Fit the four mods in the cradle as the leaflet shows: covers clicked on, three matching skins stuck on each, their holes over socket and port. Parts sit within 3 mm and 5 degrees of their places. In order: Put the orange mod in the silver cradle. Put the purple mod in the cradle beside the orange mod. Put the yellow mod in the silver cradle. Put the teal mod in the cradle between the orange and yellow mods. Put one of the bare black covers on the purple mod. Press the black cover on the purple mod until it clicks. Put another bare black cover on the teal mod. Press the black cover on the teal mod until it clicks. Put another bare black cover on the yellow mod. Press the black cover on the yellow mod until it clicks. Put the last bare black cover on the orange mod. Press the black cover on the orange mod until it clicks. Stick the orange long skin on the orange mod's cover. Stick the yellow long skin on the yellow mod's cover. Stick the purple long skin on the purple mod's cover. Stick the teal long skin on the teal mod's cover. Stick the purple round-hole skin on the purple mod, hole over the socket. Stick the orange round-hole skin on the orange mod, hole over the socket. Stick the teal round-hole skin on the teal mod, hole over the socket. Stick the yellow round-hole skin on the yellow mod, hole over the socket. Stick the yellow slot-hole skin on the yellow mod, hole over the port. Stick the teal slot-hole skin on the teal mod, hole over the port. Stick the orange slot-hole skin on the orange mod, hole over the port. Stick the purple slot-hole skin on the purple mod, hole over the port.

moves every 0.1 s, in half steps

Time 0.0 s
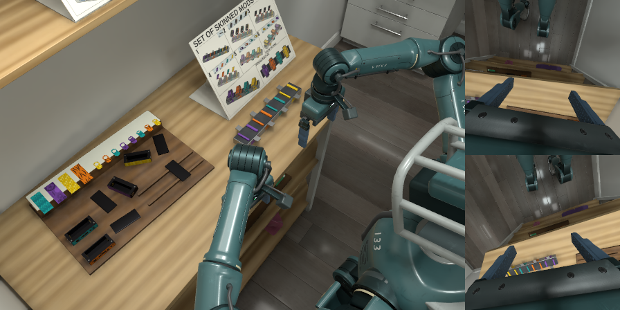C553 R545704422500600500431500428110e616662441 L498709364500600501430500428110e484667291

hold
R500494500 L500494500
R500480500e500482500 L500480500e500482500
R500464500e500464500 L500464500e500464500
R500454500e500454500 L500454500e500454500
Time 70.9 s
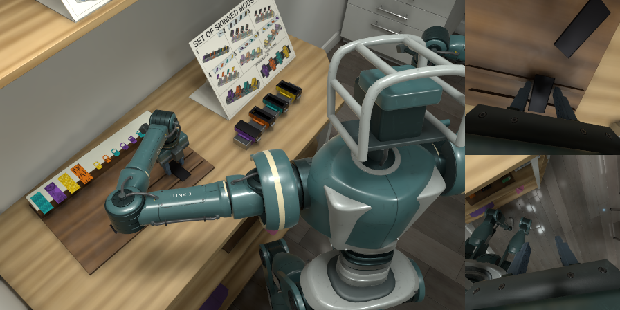C553 R617720459500600500576500565050e686670430 L441764438499600500568501573042e432698364

hold
L500502500500500500497
hold
L500500498500500500497
hold
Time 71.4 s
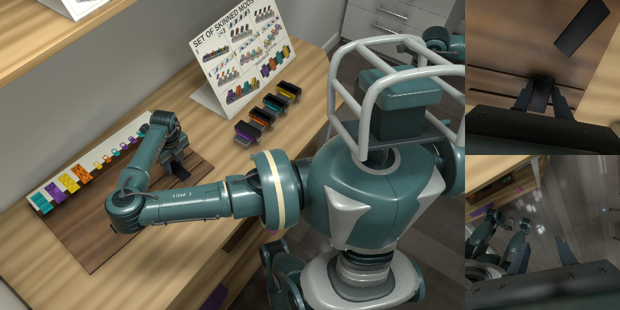C553 R617720459500600500576500565050e686670430 L441764438498600500568501573038e432698364

L500500500500500500497
hold
L500500500498500500497
L500500500500500500497
L500502500500500500497
L500502500500500500497
L500500500500500500497
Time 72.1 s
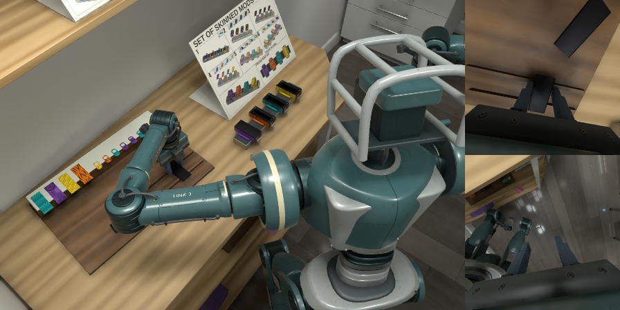C553 R617720459500600500576500566050e686670430 L441764438499600500568501573038e432698364

L500502500500500500497
L500490500500500500497
L500470500500500500497
L500444502
L503422505
L522422517
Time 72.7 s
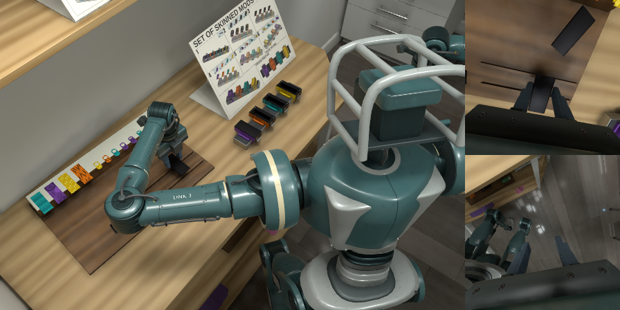C553 R617720459500600500576500565050e686670430 L442753438499600501568501573038e432698363

L551442540
Re500502500 L572466557498498500500e496502582
L579486567e500498593
L581496567500498500500
L583502565500498500500
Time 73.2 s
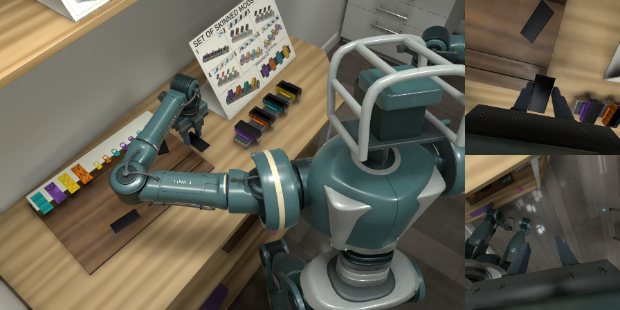C553 R617720459500600500576500566050e686670430 L460744453499600500567501574038e432698384

L583502567500496500500
L583500567
L583500567
L583500567502498500500
L583500567e547494590
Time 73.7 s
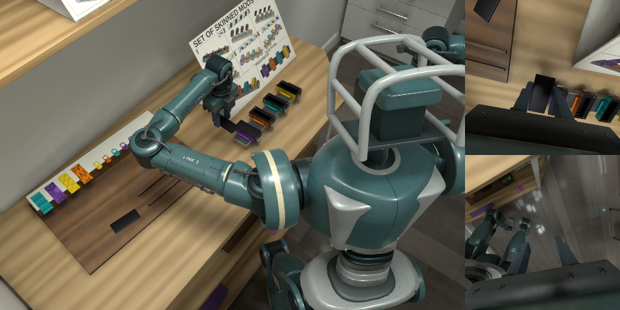C553 R617720459500600500576500566050e686670430 L482744471498600500565501576038e440699410

L583500567500498500500
L583500567500496498500
L583500567
L583500567502498500500
L583500567502498500500
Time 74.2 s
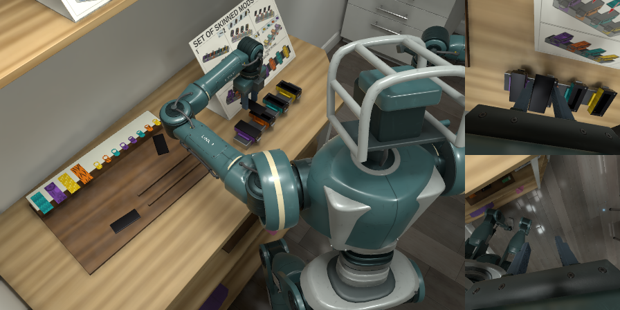C553 R617720459500600500576500566050e686671430 L504744489499600499563501577038e457698432

L579504567502498500500
L575512564502498500500
L559524549502498500500
L536534530
L514530514
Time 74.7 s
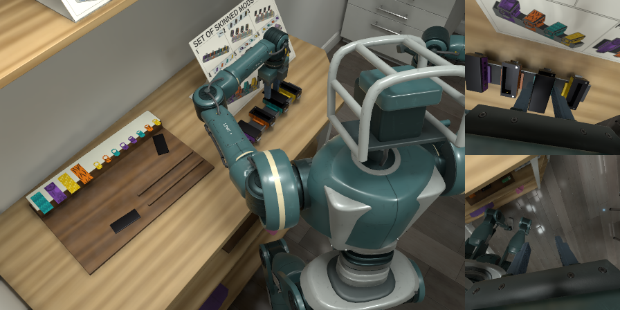C553 R617720459500600500576500566050e686671430 L521749503498600500562501579038e476699445

L503516505
L500504500
hold
hold
hold
L500510498500498500500
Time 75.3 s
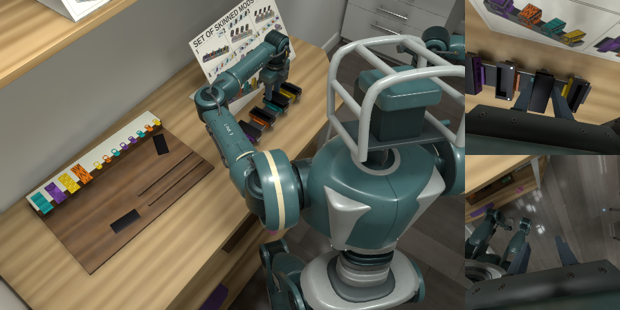C553 R617720459500600500576500565050e686671430 L522751504499600500562501579038e476700445

L500520498
L500522498
L500514500
L500508500
hold
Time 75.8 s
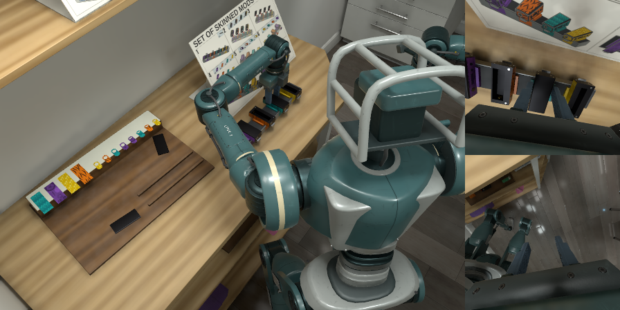C553 R617720459500600500576500565050e686671430 L522755503499600500561501579038e476702445

hold
L500500500500500500510
L500500500500500500508
hold
L500500500
L502496498
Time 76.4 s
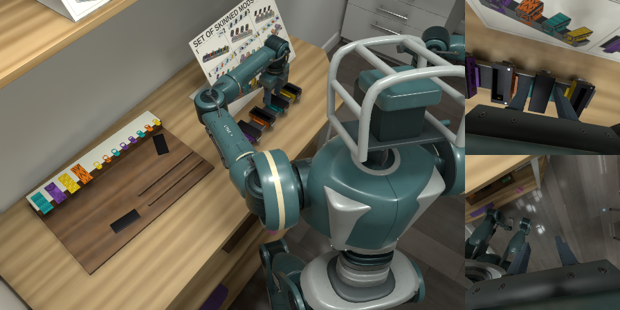C553 R617720459500600500576500565050e686671430 L522755503499600500561501579048e476702444

L507490495
L511486492
L514488488
L512494488
hold
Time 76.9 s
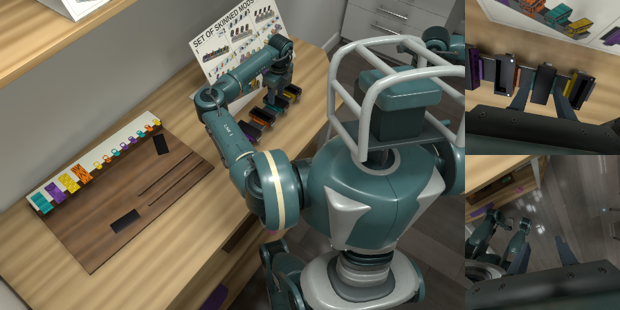C553 R617720459500600500576500565050e686671430 L525752501499600501561500579046e476701445

hold
L500500500
L500500500500500500497
hold
L500500500500500500497
L500500500500500500497
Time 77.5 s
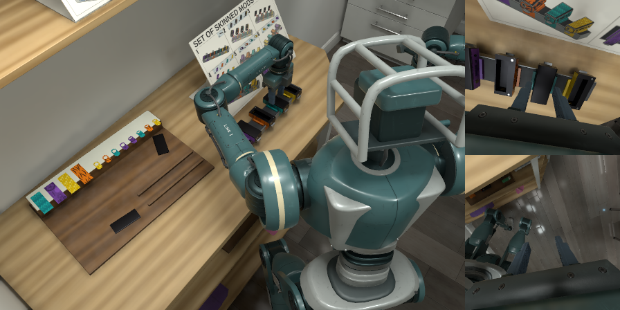C553 R617720459500600500576500565050e686671430 L525752501499600501561500579042e476701444

hold
L500500500500500500497
hold
L500500500500500500497
hold
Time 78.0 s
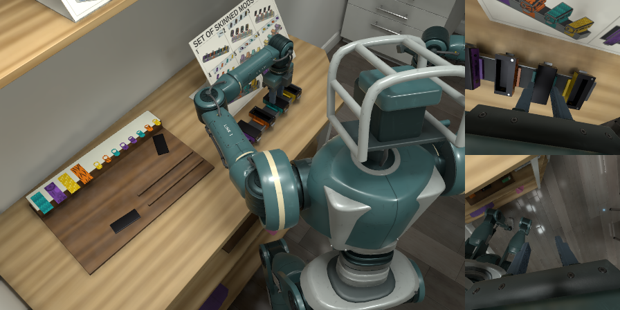C553 R617720459500600500576500565050e686671430 L525752501499600501561500579034e476701444

L500500500500500500497
hold
L500500500500500500497
hold
L500500500500500500497
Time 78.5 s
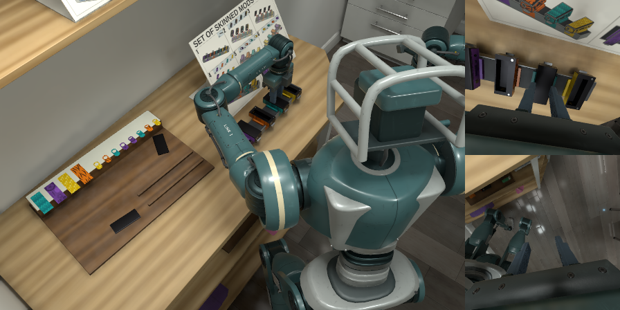C553 R617720459500600500576500565050e686671430 L525752501499600501561500579028e476701444

hold
L500500500500500500497
hold
L500500500500500500497
hold
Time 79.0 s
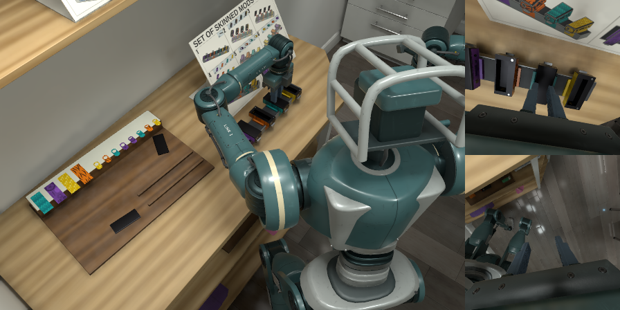C553 R617720459500600500576500565050e686671430 L525752501499600501561500579019e476701444

L500500500500500500497
hold
L500500500500500500496
L500502500
L500508500
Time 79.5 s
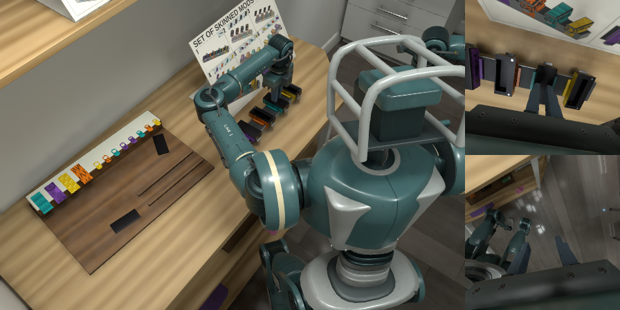C553 R617720459500600500576500565050e686671430 L525753501499600501561500579012e476701444

L500512500
L500512500
L500508500
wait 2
L500514500
L500520500
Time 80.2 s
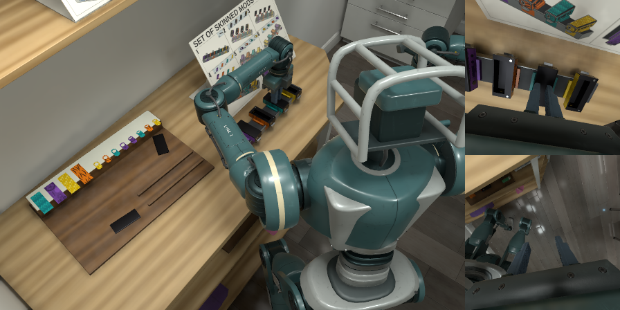C553 R617720459500600500576500566050e686671430 L525754501499600501561500579012e476702444

L500526500
L500530500
L500530500
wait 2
L500518500
R499500504 L500508500
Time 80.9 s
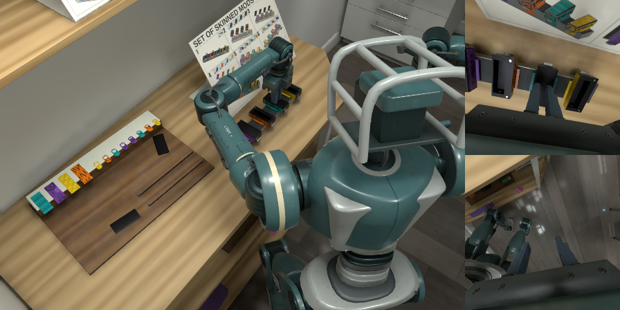C553 R617720459500600500576500566050e686671430 L525755501499600501561500579012e476703444

L500500500
L498488500
L492466497
L481450489500504500539
L454454471500510500500
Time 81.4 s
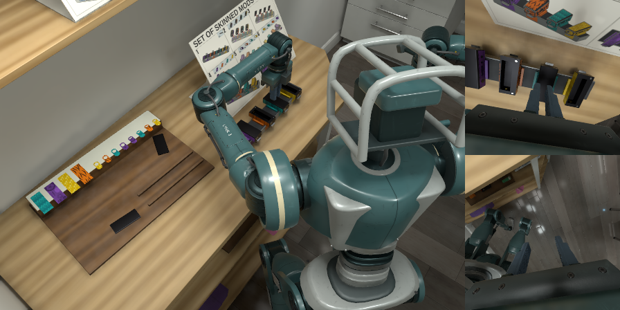C553 R617720459500600500576500565050e686671430 L523748500499600500562500578014e474700444

L426470454500514500500
L409486446500516500500
L407496444498518500500
L408500442498518500500
L407500444498518500500
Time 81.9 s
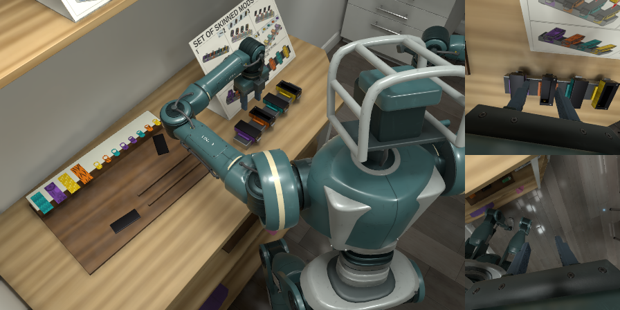C553 R617720459500600500576500565050e686671430 L501744486499600501573500568051e453699428

L405500445500518500500
L405500447500518500500
L402500453498518500500
L401500459498518500500e459492425
L398500466500516500500
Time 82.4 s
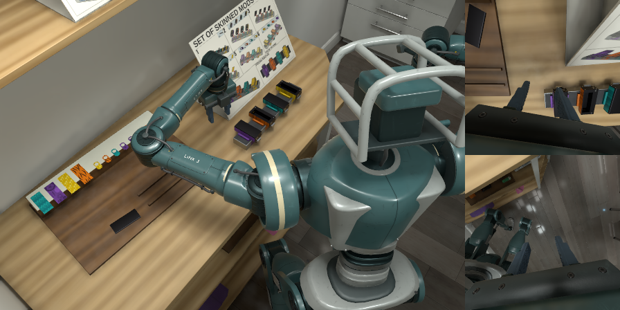C553 R617720459500600500576500566050e686671430 L475744472499600501584500555051e438699407

L397500472500514500500
L394502478500514502500
L394500482500514502500
L393500486500514500500
L393502486500514500500
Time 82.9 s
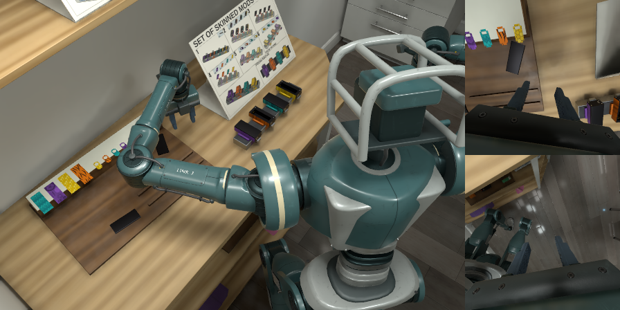C553 R617720459500600500576500565050e686671430 L446744466500600501590500543051e433698393

L399512487500514502500
L411522489500512502500
L440534493500508500500
L470538496
L490526499
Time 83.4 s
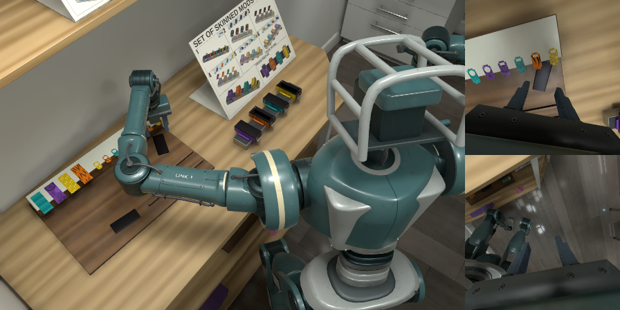C553 R617720459500600500576500565050e686671430 L427751463500600500594500535051e432700388

hold
hold
L502500500
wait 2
L502514500
L504528501498500502500
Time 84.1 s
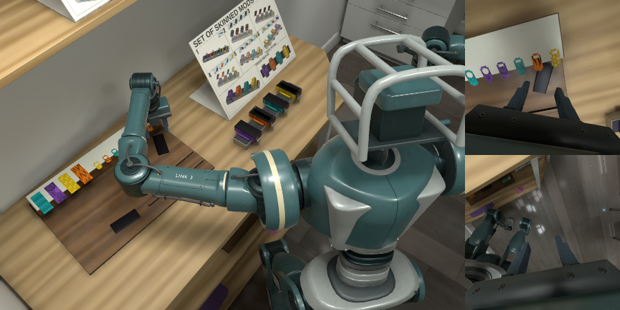C553 R617720459500600500576500565050e686671430 L427753463499600500594501535051e432700388

L502532500
L500528500
L500528500
L500528500
L500526500
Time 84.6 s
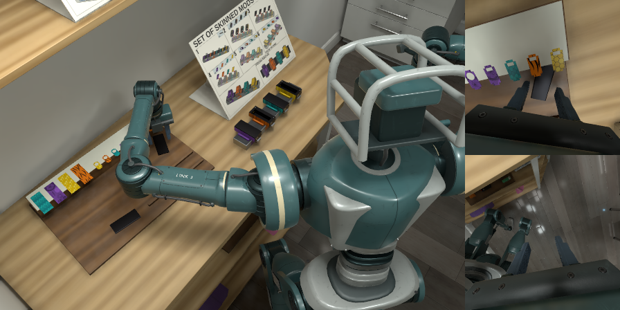C553 R617720459500600500576500566050e686671430 L427761463498600499594502535051e433702389

L500526498
L500524500
L500522500
L500514500
hold
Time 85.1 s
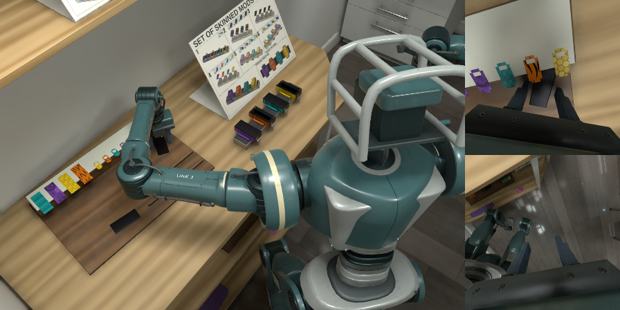C553 R617720459500600500576500566050e686671430 L427766463499600500594501535051e433704389

hold
L500504500
L500502500500500500497
hold
L500502500500500500497
L500502500500500500497
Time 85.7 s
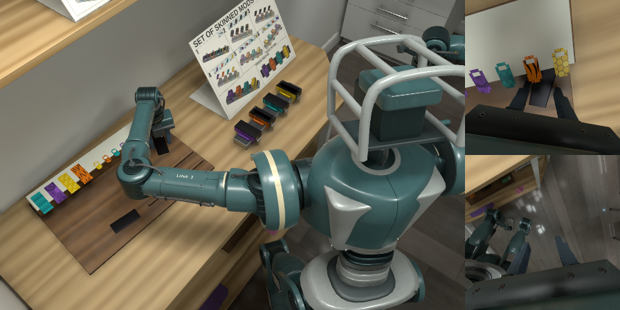C553 R617720459500600500576500565050e686671430 L427766463499600500594501535044e433704389

L500502500500500500497
L500502500500500500497
L500502500500500500497
L500502500500500500497
hold
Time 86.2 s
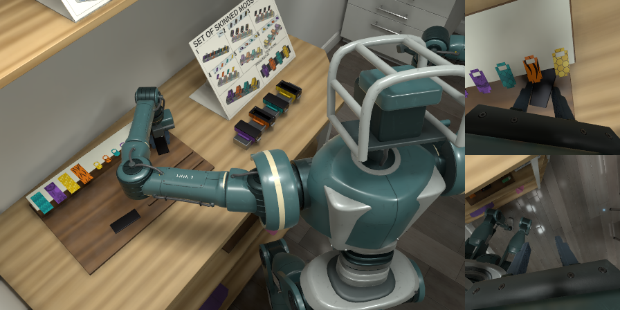C553 R617720459500600500576500565050e686671430 L427766463499600500594501535038e433704389

L500502500500500500497
hold
L500502500500500500497
L500502500500500500497
L500502500500500500497
L500502500500500500497
L500502500500500500497
L500502500500500500497
L500500498500500500497
L505490493500500500497
L514476488500500500497
L523468481500500500500
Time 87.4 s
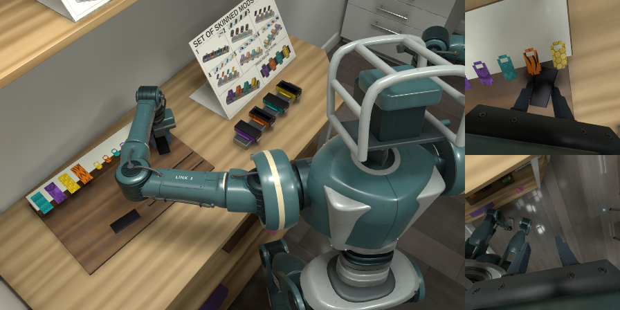C553 R617720459500600500576500565050e686671430 L429763461499600500594501535038e432703387

L528466476498500500497
L521442483498500500497e496478487
L521416497500498500497
L547422511500494500497
L580448522498492500497
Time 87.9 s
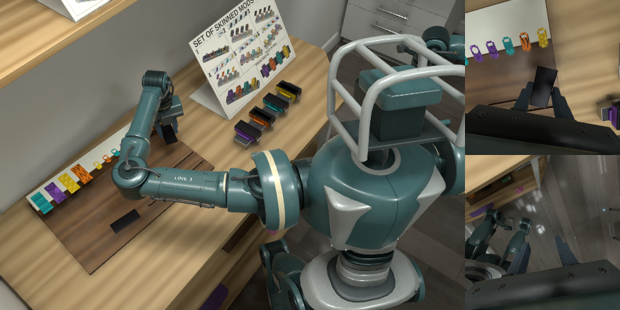C553 R617720459500600500576500565050e686670430 L439746460499600500593501538038e432699385

L599476529500490500497
L607494528500488500497
L609500529498486500500
L609500531498486500500
L608502533500486500497e524498568
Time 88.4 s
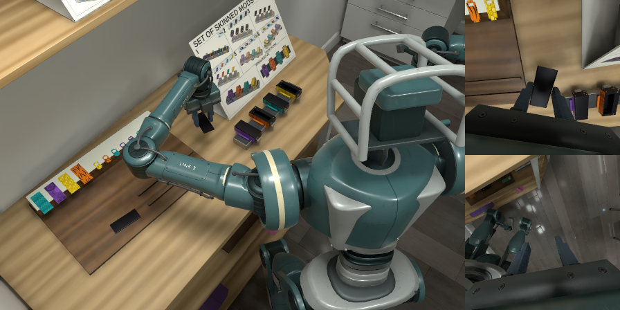C553 R617720459500600500576500565050e686670430 L468744469498600499587502548038e436699400

L606502534500486500497e531494574
L605500540500486498497
L602500548500486498497
L597500555500486500500
L594500561502486500497
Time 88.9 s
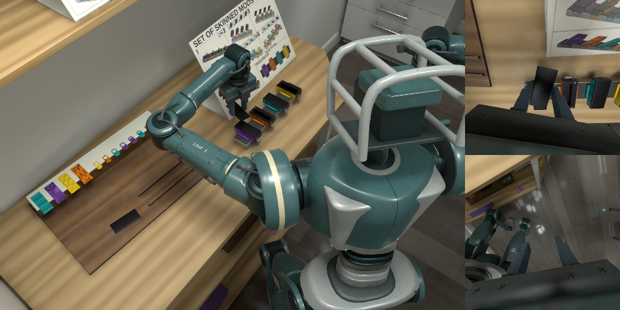C553 R617720459500600500576500565050e686671430 L495744481498600499580502559038e447698422

L591500566502484500497
L589500570502484500500
L586500572502484500497
L586500574502484500497
L586500574502486500497
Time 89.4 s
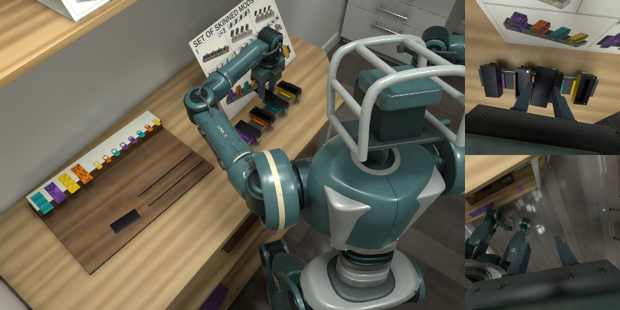C553 R617720459500600500576500566050e686670430 L519745500498600499571502571038e470698441

L584500573502486500497
L580506573502484500497
L573516566502486498497
L552530546502492498500
L526536526502496500500
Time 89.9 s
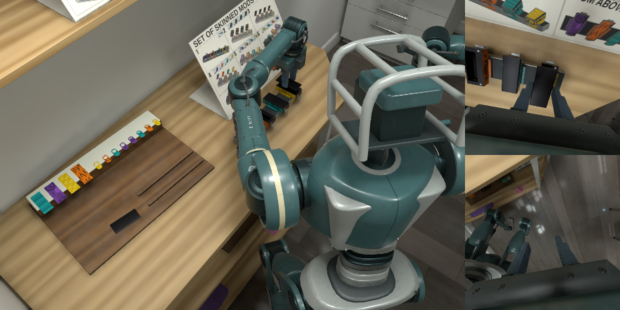C553 R617720459500600500576500565050e686670430 L537749516499600499562502578038e499698451

L508526511
hold
hold
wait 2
L498510500
L498518500502498498497
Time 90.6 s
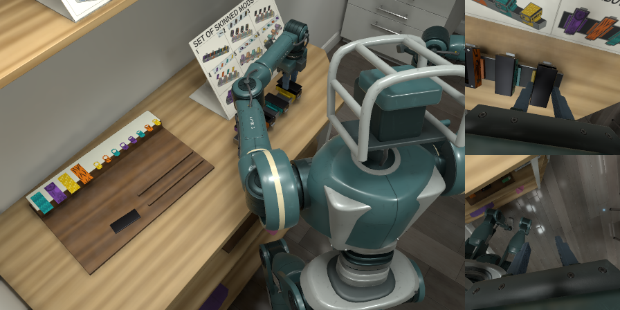C553 R617720459500600500576500565050e686671430 L537752516499600500562501578038e501699451

L500520500
L500514500
hold
hold
hold
L500502502500500500510
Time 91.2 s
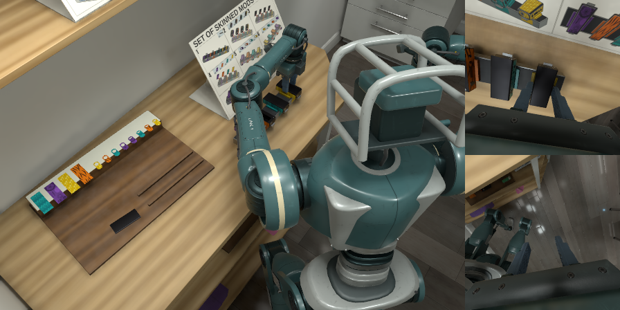C553 R617720459500600500576500565050e686671430 L537755516499600501561500579038e500701451

L500502502500500500509
hold
hold
L500500500
hold
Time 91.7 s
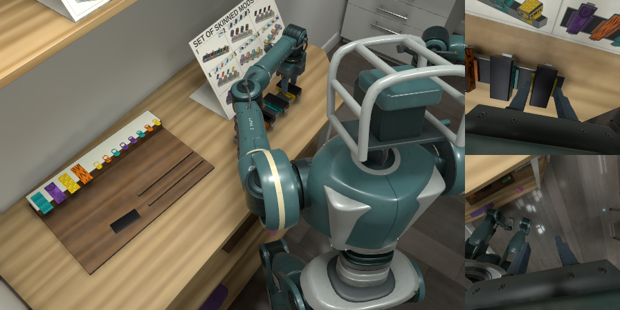C553 R617720459500600500576500565050e686671430 L537755517499600501561500579047e500701451

L500494500
L500486500
L500482500500500500497
hold
L500498500500500500497
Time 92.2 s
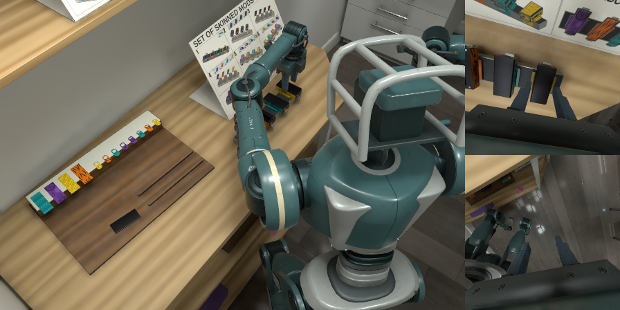C553 R617720459500600500576500565050e686671430 L537752517499600501561500579041e500700451

hold
L500500500500500500497
hold
L498500500500500500497
hold
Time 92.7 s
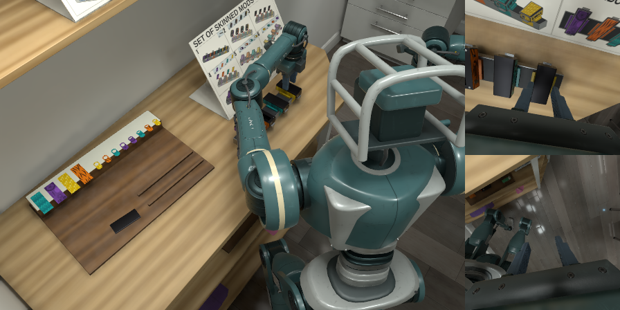C553 R617720459500600500576500566050e686671430 L537752517499600501561500579035e500700451

L500500500500500500497
hold
L500500500500500500497
hold
L500500500500500500497
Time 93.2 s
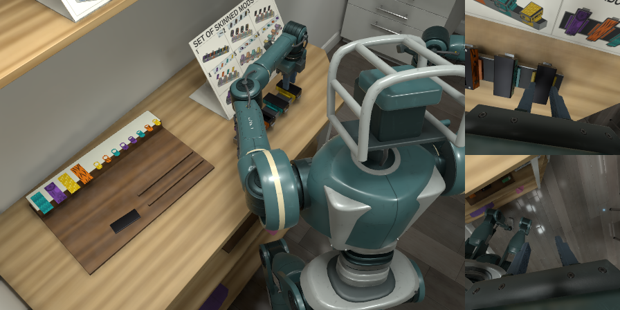C553 R617720459500600500576500566050e686671430 L537752517499600501561500579026e500700451

hold
L500500500500500500497
hold
L500500500500500500497
hold
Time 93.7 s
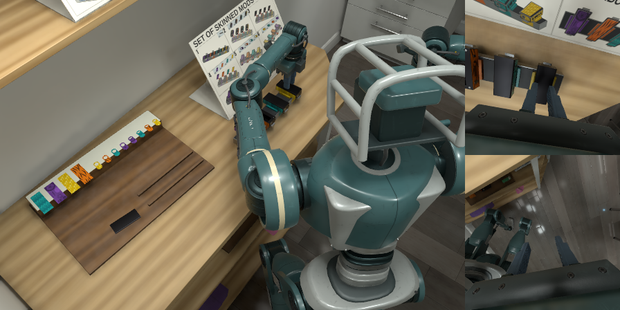C553 R617720459500600500576500565050e686671430 L537752517499600501561500579020e500700451

L500500500500500500497
hold
L500500500500500500497
hold
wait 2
L500504500
